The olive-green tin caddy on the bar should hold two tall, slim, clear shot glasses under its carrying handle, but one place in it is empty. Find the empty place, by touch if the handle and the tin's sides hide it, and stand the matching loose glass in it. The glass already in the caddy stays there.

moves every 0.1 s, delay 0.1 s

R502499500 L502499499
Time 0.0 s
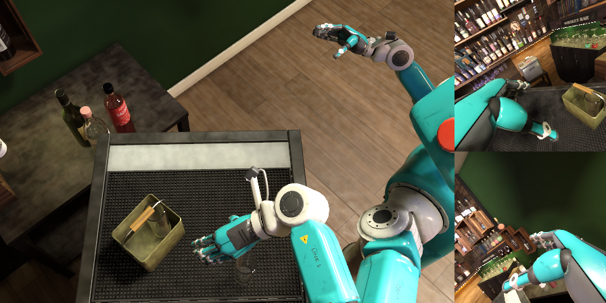C563 R554675402412490454455489589064t510492581i514569582m503570583r492570580l481569568e628710374 L496665294459587528575515565063t510508581i514431582m503430583r492430580l481431568e545641247

hold
Lr500507501l500501501
R501500499 L501500500i501500500m501500500r500528496l501516505
Li502500500r501541478l504536497
Lm501500500r502533465l505540478
Lr501514472l503525470
Lr500502487l501507478
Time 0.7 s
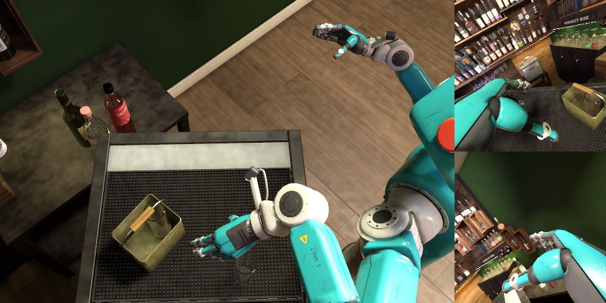C563 R554675402412490454455489589064t510492581i514569582m503570583r492570580l481569568e628710374 L496665294459587528575515565063t510508581i516431582m504430583r493473553l486473557e545641247

Lr500500497l500499489
Lr500500498l500500497
L502499500500501500500
L502500505499503499500l500500499
L502501512498508498500r500500499
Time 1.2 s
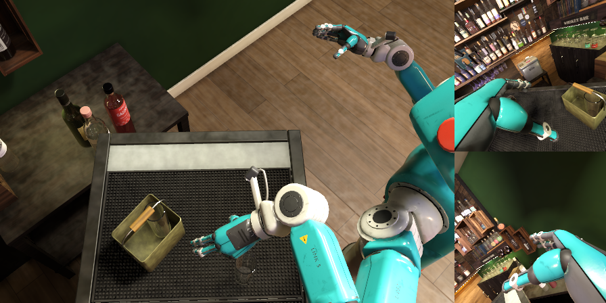C563 R554675402412490454455489589064t510492581i514569582m503570583r492570580l481569568e628710374 L496665294459587528575515564063t510508581i516431582m504430583r493474545l486475541e544641247

L502503521496514496500r500500499
L503505529495520494500r500500499
L506507535495524492500e472512513
L509508538497528491500e469519515
L512509539499532489500e469525516
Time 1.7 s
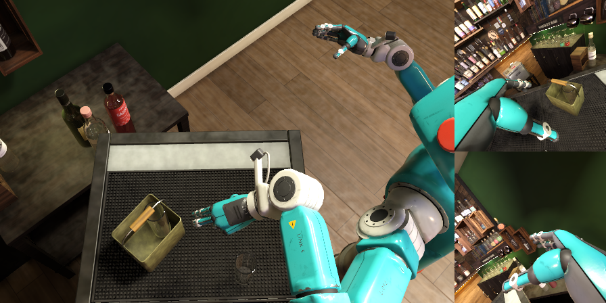C563 R554675402412489454455489589064t510492581i514569582m503570583r492570580l481569568e628710374 L498668309478592532593510535063t510508581i516431582m504430583r493474544l486475540e532646253

L515510538501533488500e471530516
L516511533504534488500e475538517
L514510525508532488500e480546515
Re499500501 L510509515513529488500e490551511
L505511504516525488500e500554506
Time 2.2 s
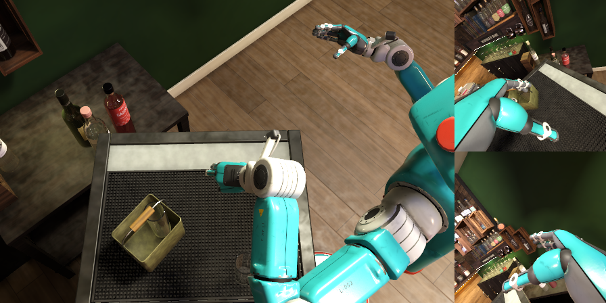C563 R554675402412489454455490589064t510492581i514569582m503570583r492570580l481569568e628710374 L505673326519590539597489477063t510508581i516431582m504430583r493474544l486475540e521667261

L499514491518519490500e511554501
L494516480520512492500e521552497
L490521468519505494500e530547493
L490525457517499497500e538540489
L492527449514494500500e543532488
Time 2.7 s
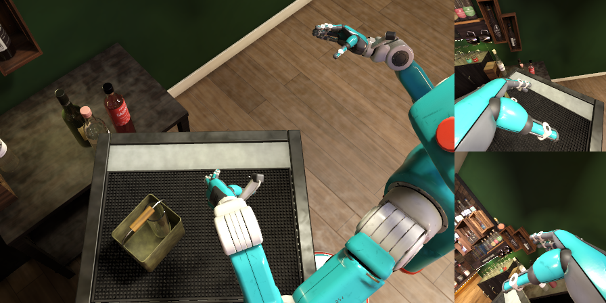C563 R554675402412490454455489589064t510492581i514569582m503570583r492570580l481569568e628710373 L502682317543568559586488450063t510508581i516431582m504430583r493474544l486475540e534693258

L497528445510490501500e545523488
L502527443506487502500e545516488
L507523445503486503500e542510489
L510518450500487504500e537504492
L511513458498490504500e530501494
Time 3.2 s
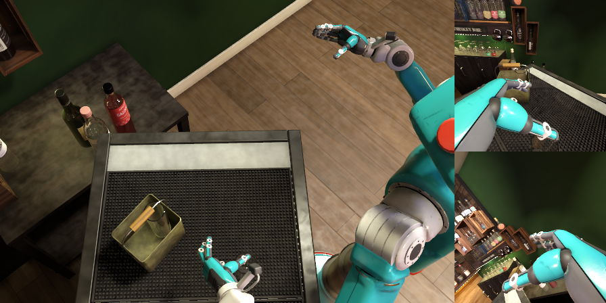C563 R554675402412489454455489589064t510492581i514569582m503570583r492570580l481569568e628710374 L502696289527560575595497468063t510508581i516431582m504430583r493474544l486475540e557701253

L510509468498492503500e522499496
L508506480498495502500e514499497
L505502490
hold
hold
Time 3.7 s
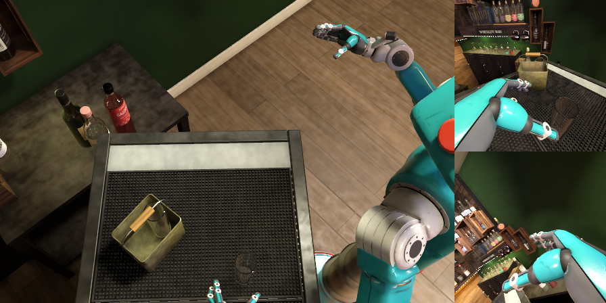C563 R554675402412489454455489589064t510492581i514569582m503570583r492570580l481569568e628710374 L505700277517563576598500478063t510508581i516431582m504430583r493474544l486475540e564701251

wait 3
L503499500
hold
L502499500
hold
hold
L504504507500499500500t500496501i500504501m500504500
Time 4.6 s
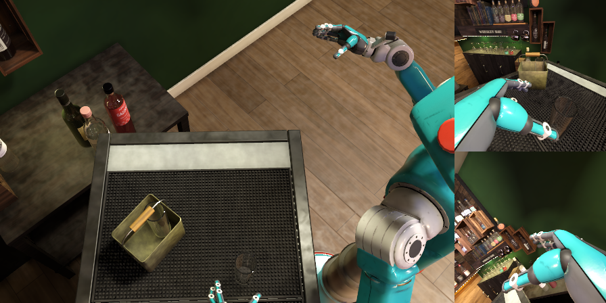C563 R554675402412490454455489589064t510492581i514569582m503570583r492570580l481569568e628710374 L506699277517563576598500478063t510508581i516431582m504430583r493474544l486475540e564701251

L506510515t500485503i499508502m500507501r500500499l501499499
L508515521t500497500i500503500m500503500l501500500
L509517524t500483501i499508501m500507500l500500499
L508516522t500504499i500498499m500500499l500500501
L506514517t500506499m500498500
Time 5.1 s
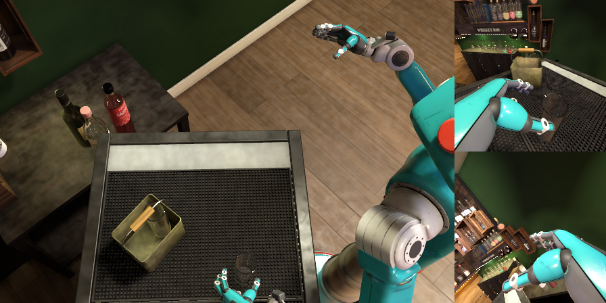C563 R554675402412490454455489589064t510492581i514569582m503570583r492570580l481569568e628710374 L508706286516563576598500479046t510495583i515439584m504438583r493474543l486474539e569706256

L504511513
L503508510
hold
L502501501
hold
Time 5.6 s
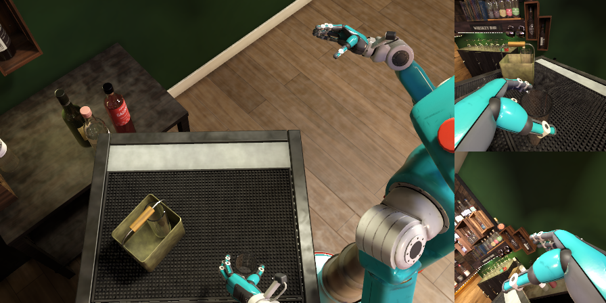C563 R554675402412489454455489589064t510492581i514569582m503570583r492570580l481569568e628710374 L510711292517563576598500479059t510503582i515435583m504435583r493474543l486474540e571708259

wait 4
L500500499
hold
hold
hold
Lt500495500i500506500m500504500
hold
Lt500496500i500505500m500504500
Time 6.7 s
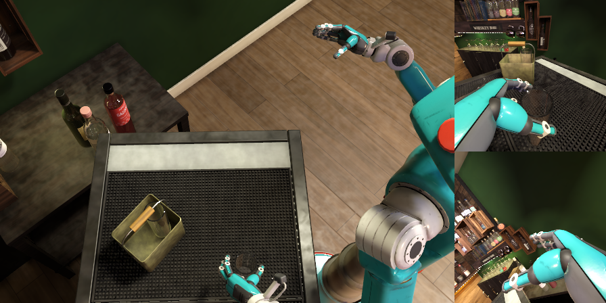C563 R554675402412489454455489589064t510492581i514569582m503570583r492570580l481569568e628710374 L509711291517563576598500479053t510501582i515438583m504437583r493474543l486474540e571708259

Lt500496500i500506500m500505500
Lt500496500i500506500
Lt500496500i500505500m500505500
Lt500496500i500505500m500505500
Lt500499500i500505500m500505500
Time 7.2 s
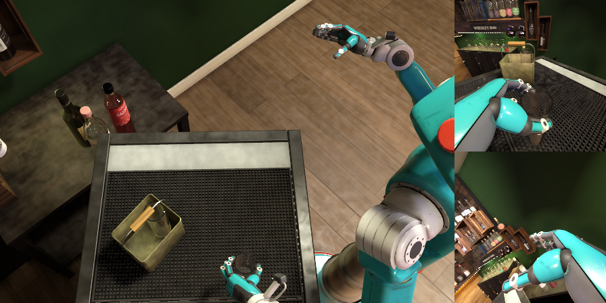C563 R554675402412489454455489589064t510492581i514569582m503570583r492570580l481569568e628710374 L509711291517563576598500479041t510496582i515446583m504444583r493474543l486474540e571708259

Lt500501500i501500500m500505500
Li500499500m500505500
Lm500505500
Lt500494500i499503500m500503499l500500499
Lt501482498i499509499m500507497r500500499l500500498
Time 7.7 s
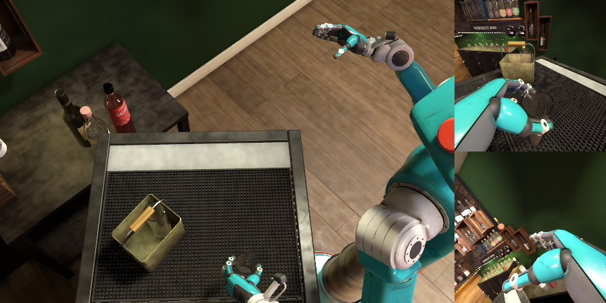C563 R554675402412489454455489589064t510492581i514569582m503570583r492570580l481569568e628710374 L509711291517563576598500479039t510497582i515447583m504449583r493474543l486474540e571708259

Lt502472495i499513498m500511496r500500498
Lt502472494i499513497m500513495l501500498
Lt502471493i499515497m500515495r500500498
Lt502472493r500500498l501500498
hold
Lr500500498l500500498
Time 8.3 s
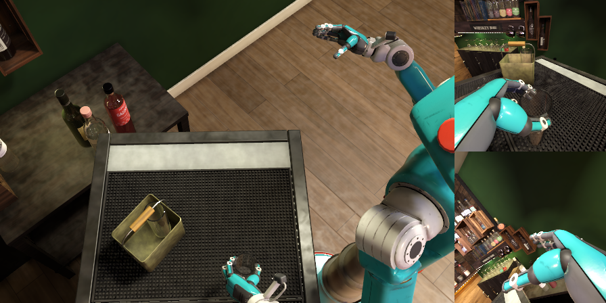C563 R554675402412490454455489589064t510492581i514569582m503570583r492570580l481569568e628710374 L509711291517563576598500479035t510494582i516449583m504449582r493474540l486474536e571708259

L501498499
L499491500501497500500
L496483501501495500500
L491478503500491500500
L485476504499487500500
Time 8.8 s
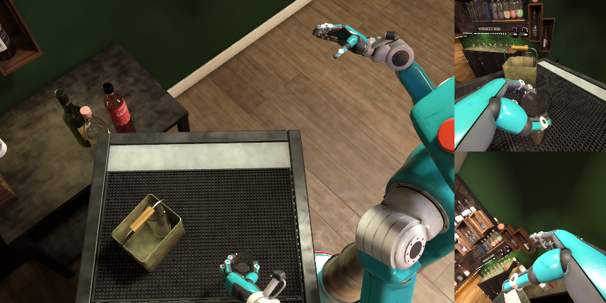C563 R554675402412489454455489589064t510492581i514569582m503570583r492570580l481569568e628710374 L507705292511563577599500486034t510494582i516449583m504449582r493474539l486474535e568707258

L481476505500484500500
L479476506501483501500
L479477507500482501500
L480479507500482500500
L482483506500482500500
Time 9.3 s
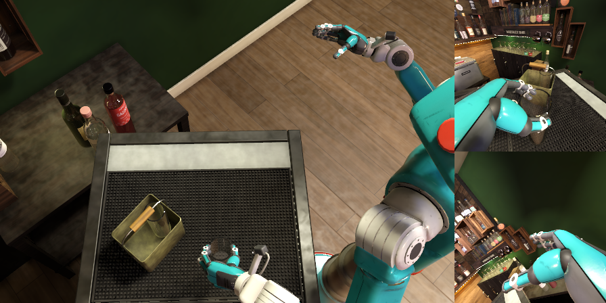C563 R554675402412490454455489589064t510492581i514569582m503570583r492570580l481569568e628710374 L495694295487563576599500517034t510494582i516449583m504449582r493474539l486474535e557705256

L484486505500482500500
L486489505500482500500
L487490505500482500500
L487490505500482500500
L487490505500482500500
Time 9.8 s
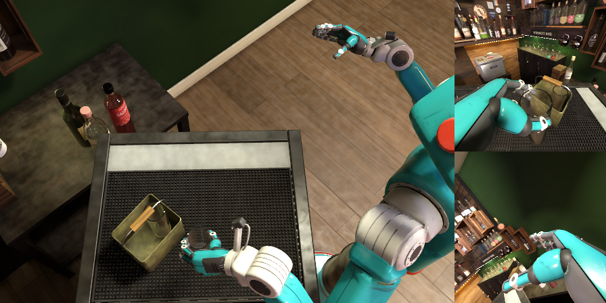C563 R554675402412490454455489589064t510492581i514569582m503570583r492570580l481569568e628710374 L486688298464564568588500547034t510494582i516449583m504449582r493474539l486474535e545702258

L487490505501482500500
L487490505500482501500
L486491505500482501500
L487491505500482500500
L488491505500483500500
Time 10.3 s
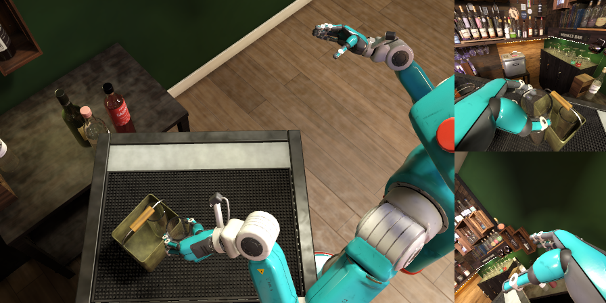C563 R554675402412490454455489589064t510492581i514569582m503570583r492570580l481569568e628710374 L477684301443563553568500573034t510494582i516449583m504449582r493474539l486474535e533696262

L489491504500485500500
L491493503500488500500
L495494502500491500500
L499496501
L501498500
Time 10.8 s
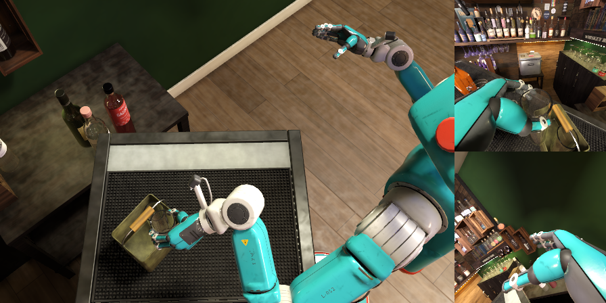C563 R554675402412490454455489589064t510492581i514569582m503570583r492570580l481569568e628710373 L472681302434563541553500585034t510494582i516449583m504449582r493474539l486474535e525689265

L502499499500500500500
hold
hold
hold
hold
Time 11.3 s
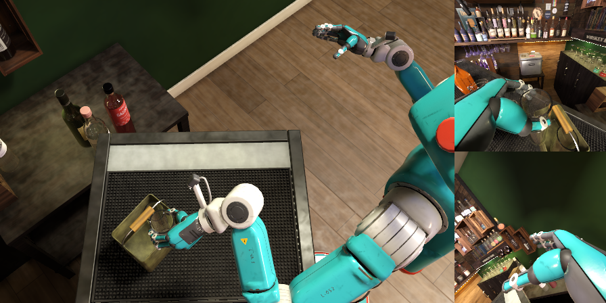C563 R554675402412490454455489589064t510492581i514569582m503570583r492570580l481569568e628710374 L472681302434563541553499585034t510494582i516449583m504449582r493474539l486474535e525689265

L502499500
L503499500
hold
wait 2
L501500497503500504500
L500501494505500507500
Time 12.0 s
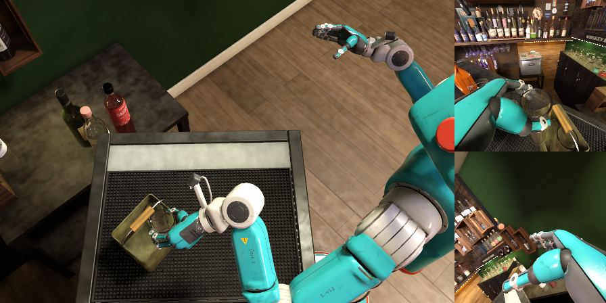C563 R554675402412490454455489589064t510492581i514569582m503570583r492570580l481569568e628710374 L472681302434563541553499585034t510494582i516449583m504449582r493474539l486474535e526690265

L499501492508500510500
L499502490509501512500
L499503489510501514500e521518495
L498503489510501514500
L498503489510500514500
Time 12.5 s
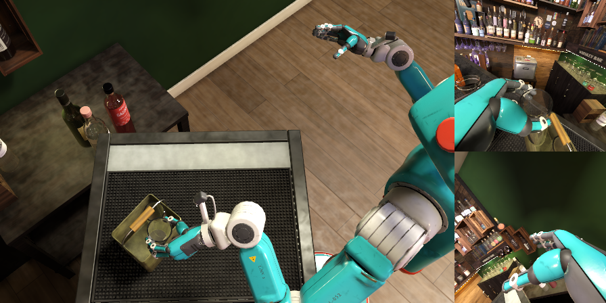C563 R554675402412490454455489589064t510492581i514569582m503570583r492570580l481569568e628710373 L470682298424541550554497584034t510494582i516449583m504449582r493474539l486474535e536699263

L498504490509500513500
L496509495506500510500
L494516500504500506500
L493522505i498514496m500514496r500499499l500499499
L492526507e504507508
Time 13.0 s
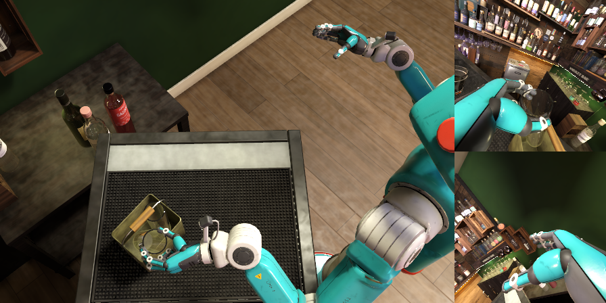C563 R554675402412490454455489589064t510492581i514569582m503570583r492570580l481569568e628710374 L467687295419522554555497584034t510494582i516449583m504449582r493474539l486474535e543706265

L492527507e502506508
L492526507
L493526507
L493526508
L493522507498500498500
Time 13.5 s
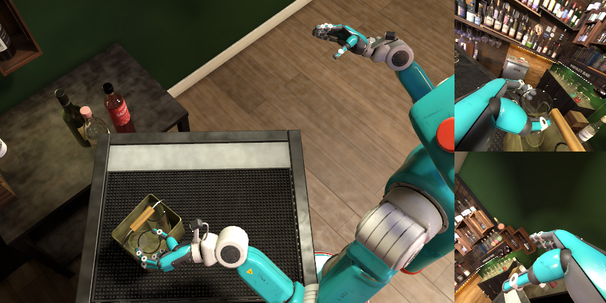C563 R554675402412490454455489589064t510492581i514569582m503570583r492570580l481569568e628710374 L462701299419522554555497584034t510494582i516449583m504449582r493473538l486473534e544710271

L495517505497500496500
L496511503496500494500
L498507502495500493500
L498502502494500492500
L498498502493500491500t504472493r500499499l500499500e485490497
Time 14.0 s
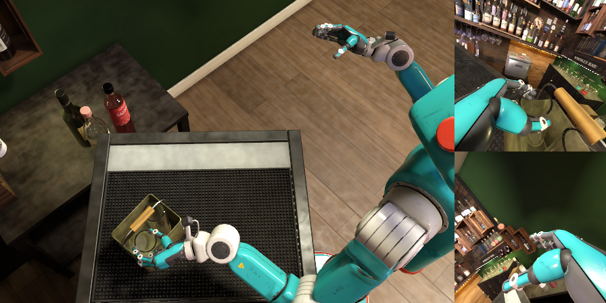C563 R554675402412490454455489589064t510492581i514569582m503570583r492570580l481569568e628710373 L459709302421533552554497584034t510494582i516449583m504449583r493473538l486473534e541709273

L497497502492500490500
L497497502493500491500
L497499502494501492500
L498500502495500494500
L500501502497500496500t500472493m500514497r500499500
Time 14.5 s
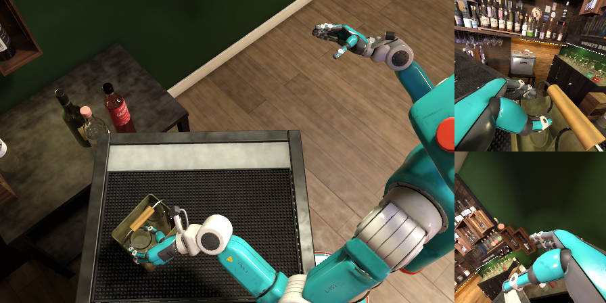C563 R554675402412490454455489589064t510492581i514569582m503570583r492570580l481569568e628710373 L457709303428551547555499584034t512494582i515449583m504450583r493472537l485472534e534705273

L501501501498500498500
L501500500499500499500
L501500500
hold
hold
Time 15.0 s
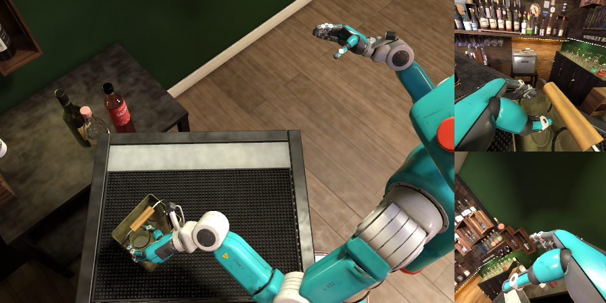C563 R554675402412490454455489589064t510492581i514569582m503570583r492570580l481569568e628710374 L456710303430554546554500584034t512494582i516449583m504450583r494471537l485472534e534705273

Lt499485498i499507499m500507498
Lt499500500i500501500m500501500
Lt500502500i500498500m500498500
Lt500504500i500496500m500496500
Lt499506500i500491500m500489500r500500501l500500501
Lt499504500r500502504l501502502
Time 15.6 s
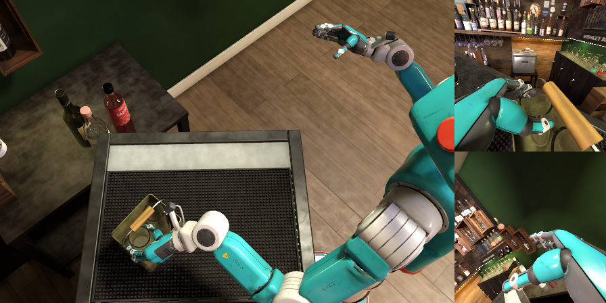C563 R554675402412490454455489589064t510492581i514569582m503570583r492570580l481569568e628710373 L456710303430555546554499584042t512498582i516446583m504446583r494471537l485472534e534705273

Lt499500500m500495499r500501503l500501502
Lt499498500i500499500r500501504l500501503
Lt499498500r500501503
Lr500501503l501501503
hold
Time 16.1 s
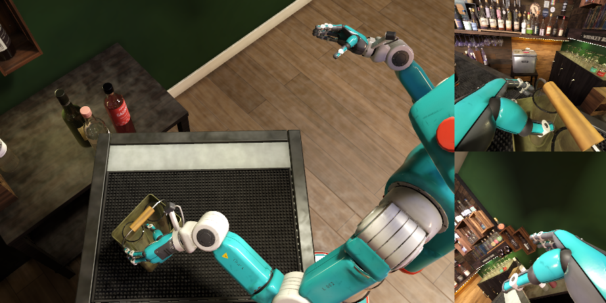C563 R554675402412490454455489589064t510492581i514569582m503570583r492570580l481569568e628710373 L456710303430554546554499584050t510499582i516440583m504439583r494473542l486474538e534705273

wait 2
L502498500
L504496498
L508492496
L512488493
L515485490
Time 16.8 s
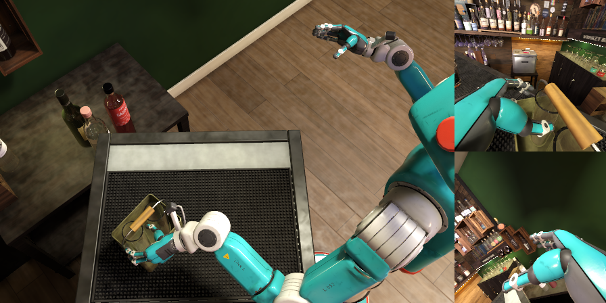C563 R554675402412490454455489589064t510492581i514569582m503570583r492570580l481569568e628710373 L458708302430554546554499584050t510499582i516440583m504439583r494474544l486475539e535705271

L519480487
L523473485e506494483
L524470485e505493483
L522471486e503494488
L518475489e502495492
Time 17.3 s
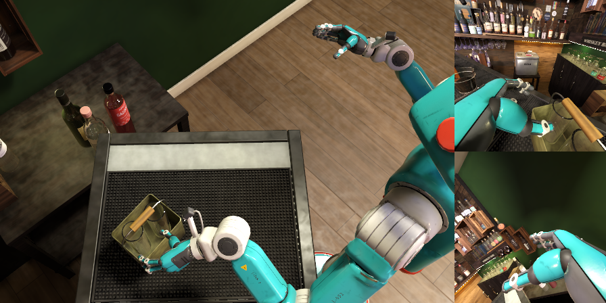C563 R554675402412489454455489589064t510492581i514569582m503570583r492570580l481569568e628710374 L468696295430554546554499584050t510499582i516440583m504439583r494474544l486475539e538702264

L514481492
L509488495
hold
hold
hold
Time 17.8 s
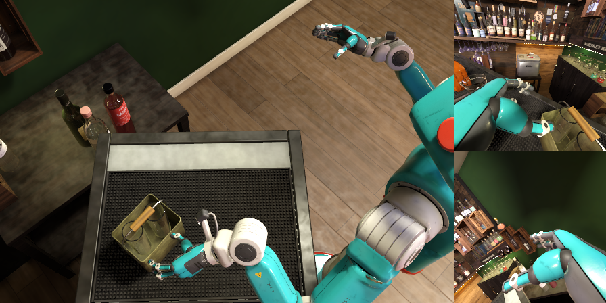C563 R554675402412490454455489589064t510492581i514569582m503570583r492570580l481569568e628710373 L473689292430554546554499584050t510499582i516440583m504439583r494474544l486475539e539701262

L502499499
hold
hold
hold
hold
hold
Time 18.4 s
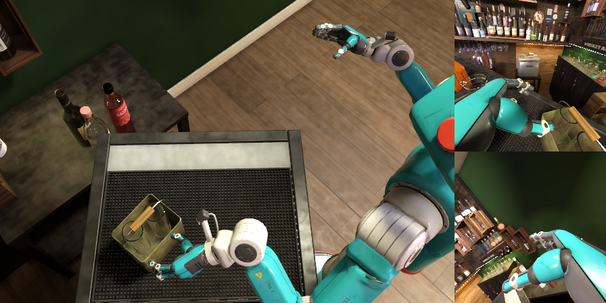C563 R554675402412490454455489589064t510492581i514569582m503570583r492570580l481569568e628710373 L473689292430554546554499584050t510499582i516440583m504439583r494474544l486475539e539701262

hold
hold
hold
hold
hold
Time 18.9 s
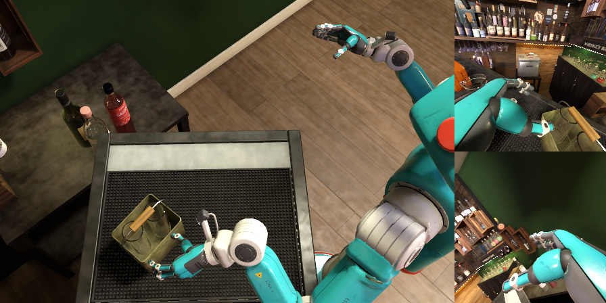C563 R554675402412490454455489589064t510492581i514569582m503570583r492570580l481569568e628710373 L473689292430554546554499584050t510499582i516440583m504439583r494474544l486475539e539701262

done
